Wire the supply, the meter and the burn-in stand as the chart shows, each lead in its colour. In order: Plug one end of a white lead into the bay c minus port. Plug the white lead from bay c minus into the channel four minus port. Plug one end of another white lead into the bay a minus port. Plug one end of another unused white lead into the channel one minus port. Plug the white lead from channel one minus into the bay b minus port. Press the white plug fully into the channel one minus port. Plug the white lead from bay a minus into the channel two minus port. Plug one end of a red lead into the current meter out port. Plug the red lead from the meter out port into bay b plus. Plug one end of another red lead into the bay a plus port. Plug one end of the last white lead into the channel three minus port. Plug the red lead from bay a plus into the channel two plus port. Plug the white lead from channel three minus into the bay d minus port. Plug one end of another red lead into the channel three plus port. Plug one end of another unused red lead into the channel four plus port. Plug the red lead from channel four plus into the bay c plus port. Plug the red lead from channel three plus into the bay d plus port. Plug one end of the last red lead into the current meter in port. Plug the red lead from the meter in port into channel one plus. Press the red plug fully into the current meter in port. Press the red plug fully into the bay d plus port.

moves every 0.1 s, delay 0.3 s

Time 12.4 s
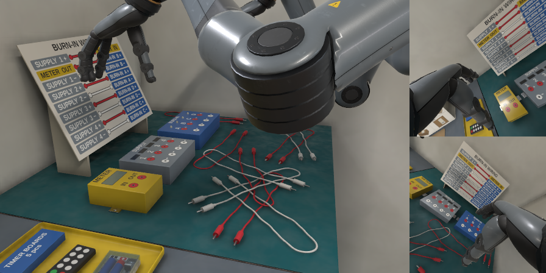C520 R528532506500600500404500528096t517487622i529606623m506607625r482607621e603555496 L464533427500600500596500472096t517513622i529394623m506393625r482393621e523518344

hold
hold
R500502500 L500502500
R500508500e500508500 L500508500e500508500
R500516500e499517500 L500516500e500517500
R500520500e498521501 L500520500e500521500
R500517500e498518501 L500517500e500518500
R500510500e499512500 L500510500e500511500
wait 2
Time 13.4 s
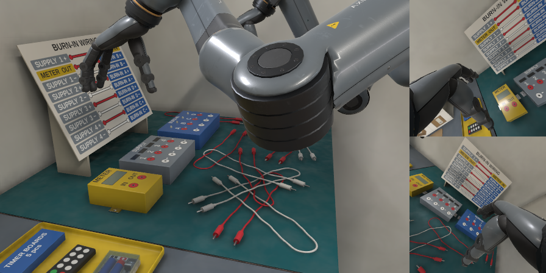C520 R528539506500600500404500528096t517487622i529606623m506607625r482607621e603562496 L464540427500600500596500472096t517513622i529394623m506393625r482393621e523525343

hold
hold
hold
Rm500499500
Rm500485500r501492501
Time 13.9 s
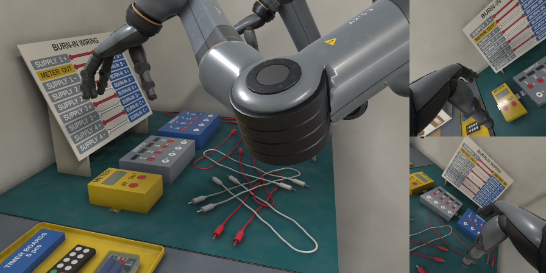C520 R528541506500600500404500528096t517487622i529606623m506607625r482607621e603563496 L464542427500600500596500472096t517513622i529394623m506393625r482393621e523526344

Rm500453486r503463497
Ri500499500m500445466r505438472
Rm500459455r504447451
Rm500483465r501474456
Rm500495483r500494476
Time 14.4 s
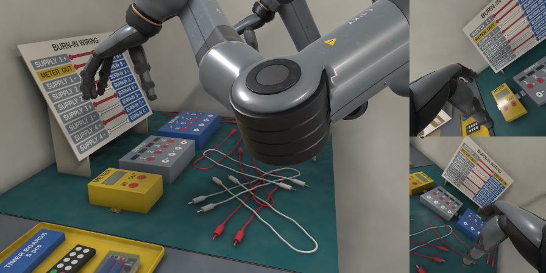C520 R528541506500600500404500528085t517487622i529606624m506572618r484581621e603563496 L464542427500600500596500472096t517513622i529394623m506393625r482393621e523526344

Rr500498492
Rr500500495
Rr500501496 L502499501500502500500
L509492504498509500500
L522481510496520501500e496488495
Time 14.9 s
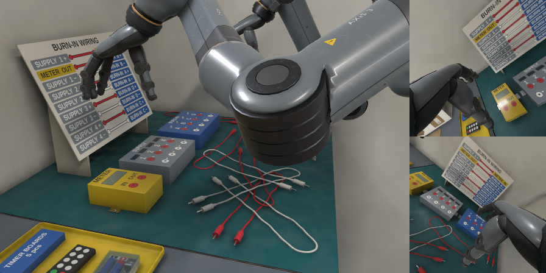C520 R528541506500600500404500528071t517487622i529605624m506544575r487539570e603563496 L464542427500600500596500472096t517513622i529394623m506393625r482393621e523526344

L537471514494532502500e494480492
L549467514492541503500e493474491
L554468512491544504500e494474490
L552474508491540505500e495476492
L540484503493530504500e497481495
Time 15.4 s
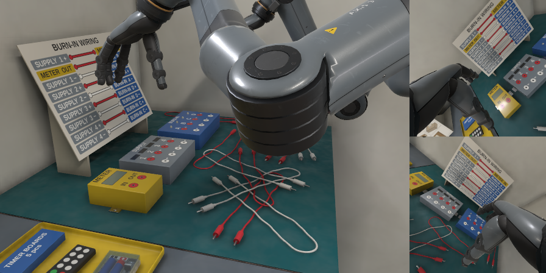C520 R528541506500600500404500528071t517487622i529605624m506544575r487540567e603563496 L475533432497600493580498440096t517513622i529394623m506393625r482393621e521519340

L522493501496517502500
L507497500
hold
hold
hold
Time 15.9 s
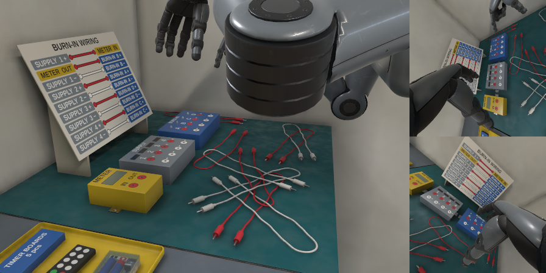C520 R528541506500600500404500528071t517487622i529605624m506544575r487540567e603564496 L495523435484598486538493408096t517513622i529394623m506393625r482393621e520511337

R498500501t500504501i499491501 L501500500
R495501502t500510502i499485502
Rt500510501i499485497
Rt500511500i499487491
Rt500511495i499488485
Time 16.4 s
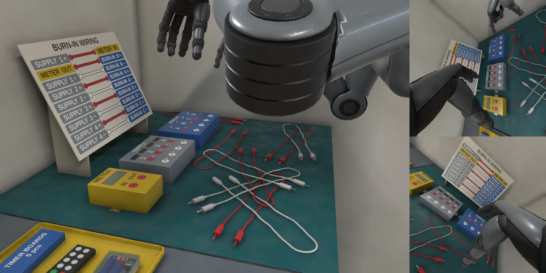C520 R527541507500600500404500528065t517490623i528599624m506544575r487540567e602563496 L495523434484598486538493408096t517513622i529394623m506393625r482393621e520511337

Rt500513488i499489488
Rt500512485i499490493
Rt500510489i499490498
R499500500t500510495i499489500
R497500500501500501500t500510498i500495500
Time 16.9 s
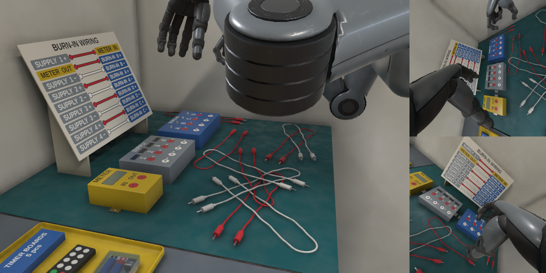C520 R527541507500600500404500528033t517510616i527576610m506544575r487540567e602563496 L495523434484598486538493408096t517513622i529394623m506393625r482393621e520511337

R493502501501500502500t500511499i499495500
R488504501502501504500t500509500
R482506501504501506500t500499499i499494498m500500499r500500499e508500505
R477508501506500508500t500495500i500499500r500501500e511499507
R473510500506499509500t500501500r500500501e512499506
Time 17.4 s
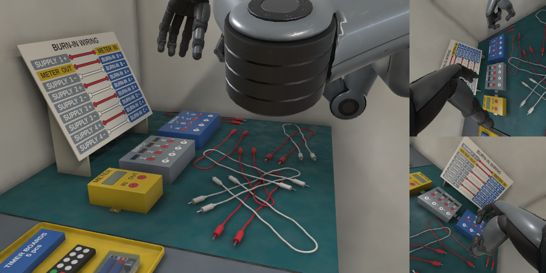C520 R524542507498600501404498528012t517526608i526564609m506544575r487540567e603563497 L495523434484598486538493408096t517513622i529394623m506393625r482393621e520511337

R471512499507498511500t500503500r500500501e513499506
R469515496509497512500t500504500e516500507
R469517493510495513500t501504498i500496498r500500499e517499508
R470520488510492514500t501511496i499489495m500500497r500500497e518498508
R472522483511489514500t500501500i500501500m500500501r500500499e519498508
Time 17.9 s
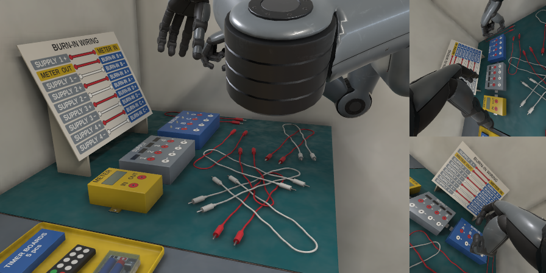C520 R510547507482598512406479526009t517528608i525563609m506544574r487540567e609563501 L495523434484598486538493408096t517513622i529394623m506393625r482393621e520511337

R476524480513485513500m500500501r500500501e519497509
R480524478515482513500m500500502e518496510
R483523477519479513500e516495511
R487521476523476512500e513494512
R492520477526475511500
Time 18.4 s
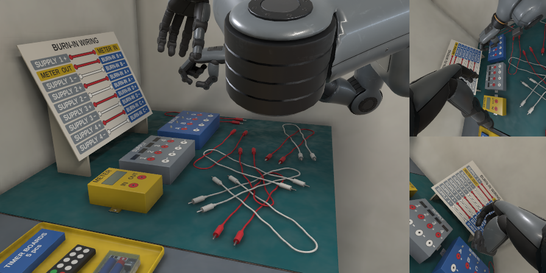C520 R494557499456586526411455500005t518531607i525561608m506544575r487540566e618561505 L495523434484598486538493408096t517513622i529394623m506393625r482393621e520511337

R496520477527474510500
R500520478526474510500
R503520479525475510500
R506520481524477509500
R508518483521480507500
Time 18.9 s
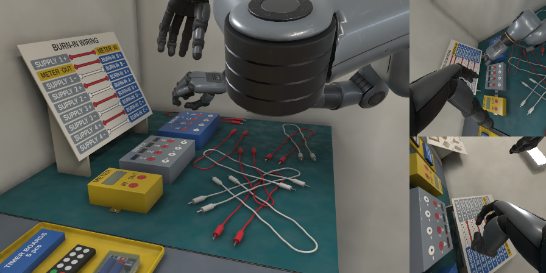C520 R488567487427560533435452442007t517530607i525563608m506544575r487540567e623558513 L495523434484598486538493408096t517513622i529394623m506393625r482393621e520511337

R509516487518482506500
R509514490514485505500
R508511492510489504500
R505507495506493502500
R502503497503496501500
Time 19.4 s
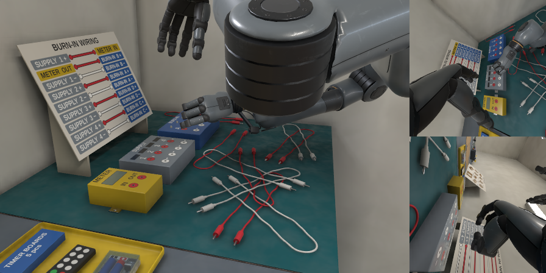C520 R491576477409536520470475408007t517530607i525563608m506544575r487540567e625555516 L495523434484598486538493408096t517513622i529394623m506393625r482393621e520511337

hold
hold
hold
R501499500500498499500
R503498500499496499500
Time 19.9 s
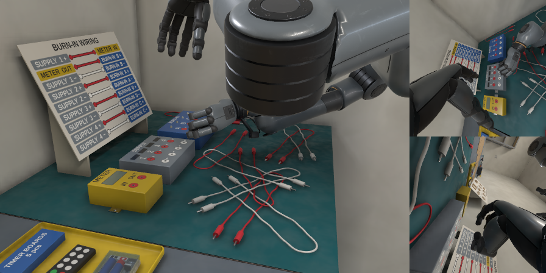C520 R493579474406532514479482404007t517530607i525563608m506544575r487540567e625555517 L495523434484598486538493408096t517513622i529394623m506393625r482393621e520511337

R506497499499492498500
R508497496499488497500
R510497495500485497500
R512497495500483496500
R513497495499482496500
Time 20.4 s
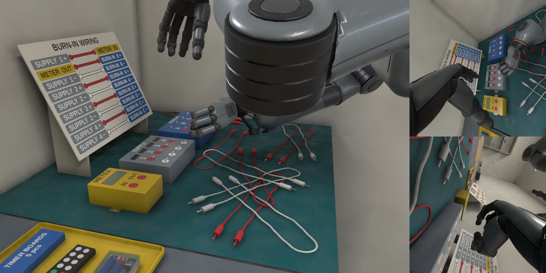C520 R496578473406535503490481402007t517530607i525563608m506544575r487540567e623549524 L495523434484598486538493408096t517513622i529394623m506393625r482393621e520511337

R513497495499482496500e485476520
R512498494500481496500e483478518
R512498494501481496500
R512499494501482496500
R512499494501482496500
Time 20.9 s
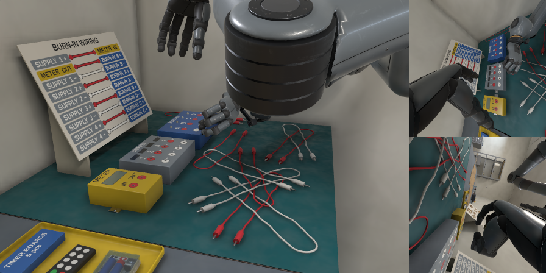C520 R503577469413541472521481404007t517530607i525563608m506544575r487540567e617537536 L495523434484598486538493408096t517513622i529394623m506393625r482393621e520511337

R513500494501481496500
R513499493501481497500
R512499493501482497500
R512500493501482497500
R512500493502482497500
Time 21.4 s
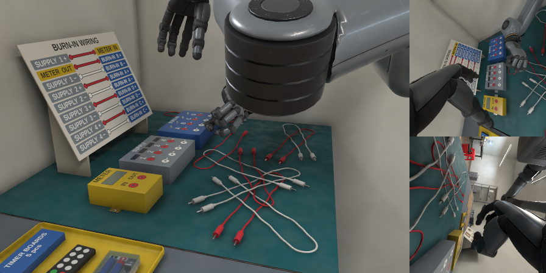C520 R511577465431547446552480417007t517530607i525563608m506544575r487540567e607531539 L495523434484598486538493408096t517513622i529394623m506393625r482393621e520511337

R513500493502482497500
R513501493502481497500
R512501493502481497500
R512501493503481498500
R513502493503482498500
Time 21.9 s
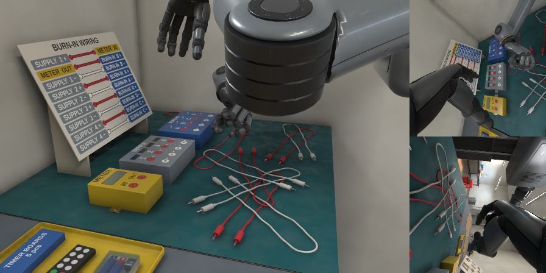C520 R519578461455552427576479438007t517530607i525563608m506544575r487540567e596528539 L495523434484598486538493408096t517513622i529394623m506393625r482393621e520511337

R513502492502482498500
R513502492502482498500
R513502493503481499500
R513503493503481499500
R513503492503482499500
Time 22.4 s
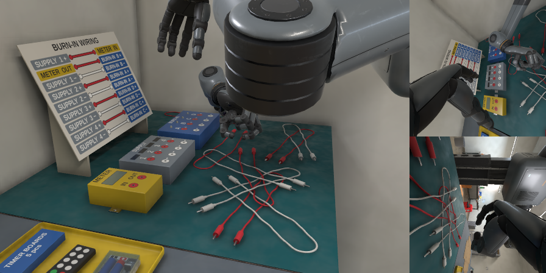C520 R527579457484556419592478467007t517530607i525563608m506544575r487540567e585527535 L495523434484598486538493408096t517513622i529394623m506393625r482393621e520511337

R513503492503482499500
R513503493503482500500
R513504493503481500500
R513504492503481500500
R513504492503482501500
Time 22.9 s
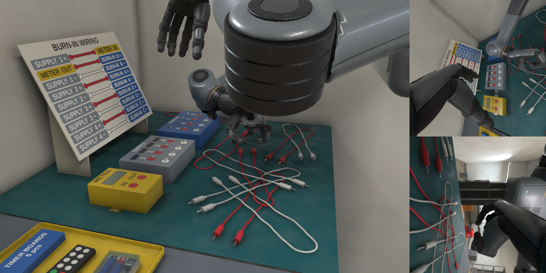C520 R535581453513561421598478499007t517530607i525563608m506544575r487540567e575526529 L495523434484598486538493408096t517513622i529394623m506393625r482393621e520511337

R514504492503482501500
R514504493503482501500
R514505492503481501500e480489486
R514505492503481501500e476482485
R513505492502482502500e477482484
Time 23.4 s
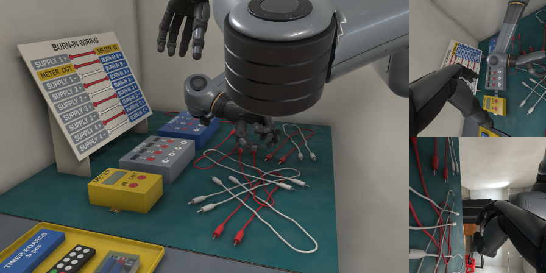C520 R543583450537565433593479531007t517530607i525563608m506544575r487540567e566526522 L495523434484598486538493408096t517513622i529394623m506393625r482393621e520511337

R513506492502483502500e481486483
R512508494502485502500e484490483
R509509496502487501500e489496485
R506508497501492501500e493500489
R503506498500496501500 L500500500
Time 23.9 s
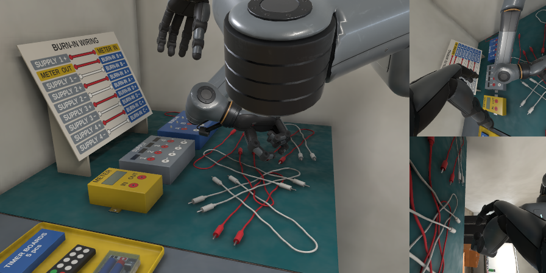C520 R551587447554569452578480559007t517530607i525563608m506544575r487540567e555518513 L495523434484598486538493408096t517513622i529394623m506393625r482393621e520511337

R502504499
hold
R500500500500500500500
hold
hold
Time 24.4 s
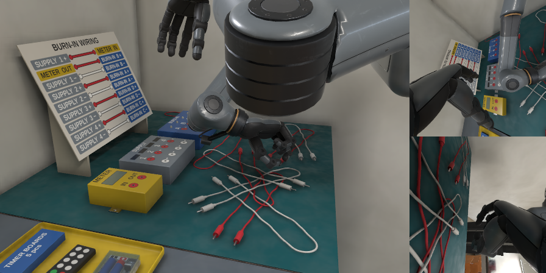C520 R553590447558569457573480565007t517530607i525563608m506544575r487540567e553518510 L495523434484598486538493408096t517513622i529394623m506393625r482393621e520511337

R501509499500498500500
R503518498500496500500
R505526497500494500500
R505530497500493500500
R503526498
R502519499
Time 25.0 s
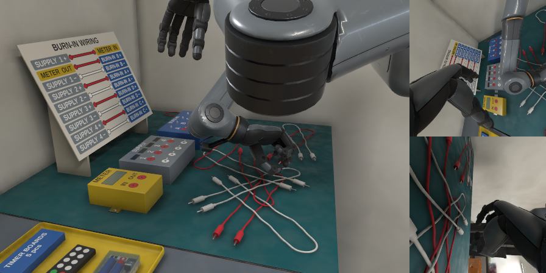C520 R554596446560569460569480569007t517530607i525563608m506544575r487540567e552521506 L495523434484598486538493408096t517513622i529394623m506393625r482393621e520511337

R500511500501500501500
R500507500
hold
hold
Rt501499501i500500501
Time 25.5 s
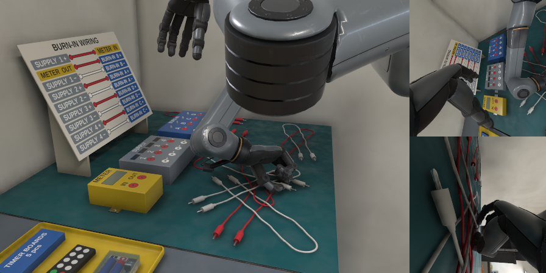C520 R555605445562569463566480572006t517530607i525563608m506544575r487540567e552526500 L495523434484598486538493408096t517513622i529394623m506393625r482393621e520511337

hold
Rt501503501i500498501
R501503500t501505500i500495500
hold
Ri500495500
Rt500503500i499495500
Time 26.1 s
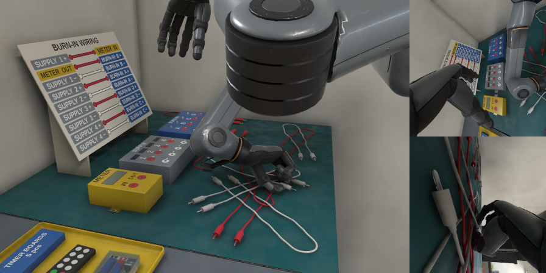C520 R555605445561570463567480572005t517532608i525562609m506544575r487540567e552526500 L495523434484598486538493408096t517513622i529394623m506393625r482393621e520511337

hold
Rt500503500i499495500
R500500499t501501499i500497499r500500499
R500496499499500500500t502507496i499491496m500500497r500500497
R500490499t503514492i499487492
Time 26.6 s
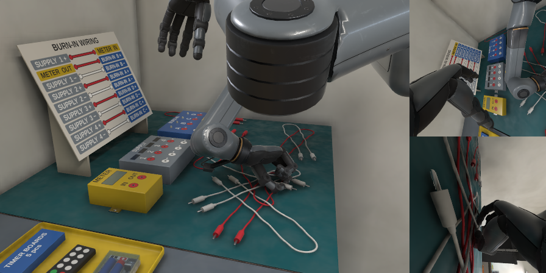C520 R555605446561570463567479572000t517535608i525559609m506544575r487540567e553526500 L495523434484598486538493408096t517513622i529394623m506393625r482393621e520511337

R500486500t502511494i499490494m500500497r500500497
R500490500t501506497i499494497m500500497r500500497
Rm500500497r500500497
Rm500500497r500500497
Rm500500497r500500497
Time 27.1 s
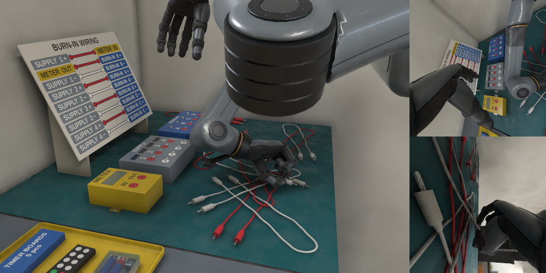C520 R555601445561570463567480572000t516536607i525558609m506544571r487540563e552524503 L495523434484598486538493408096t517513622i529394623m506393625r482393621e520511337

R500499500t502507497i499492496m500500497
R500497501t502510496i499490495m500500497r500501498
R499494504501500502500i499490494m500500497r500501498
R497491510502499505500t503511495i499489494
R493489518504499508500m500501498r500501499
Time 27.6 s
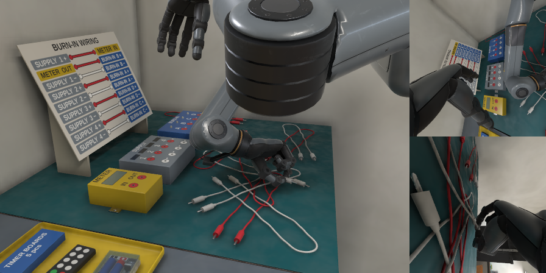C520 R555600446561569463567480572000t516536607i525557609m506544566r487541559e552523503 L495523434484598486538493408096t517513622i529394623m506393625r482393621e520511337

R489489527506498511500r500501499
R487488534507498514500r500501499
R485488537508498517500
R485489539508497517500
R484489539508496517500
